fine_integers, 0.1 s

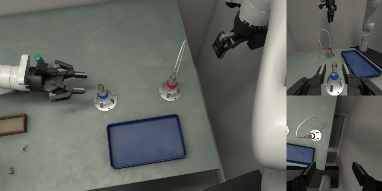R 470 -414 283, 0 0 -100, 0 -100 0, 85. L 590 20 150, -33 -92 -21, -94 34 0, 42. Camera 196 -62 886, 36 -12 -93, -34 -94 -1
47048,-41444,28306,31413,4,13,8529,59006,1988,14991,10737,-15271,8702,4226

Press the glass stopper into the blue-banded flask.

47056,-41434,28306,31412,6,13,8533,59958,4621,17889,10712,-15264,8677,4224
